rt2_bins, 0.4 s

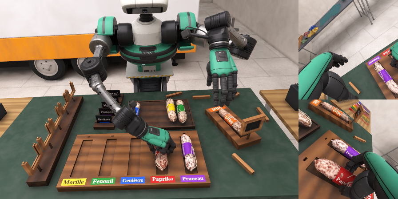R 610 40 875, -2 8 -100, 1 100 8, 33, tips 15 21 124, 24 69 125, 6 70 125, -10 42 56, -22 42 51. L 580 215 1109, 0 0 -100, -100 1 0, 96, tips 15 12 123, 21 -106 124, 4 -106 125, -13 -107 122, -28 -104 102. Base. Camera 1141 22 1485, -82 -2 -57, 1 100 -5

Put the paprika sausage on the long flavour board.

0 128 128 121 128 128 128 202 127 115 131 129 135 129 128 135 130 128 128 128 128 128 128 128 128 128 128 128 128 0 128 128 128 128 128 128 128 128 128 128 128 128 128 128 128 128 128 128
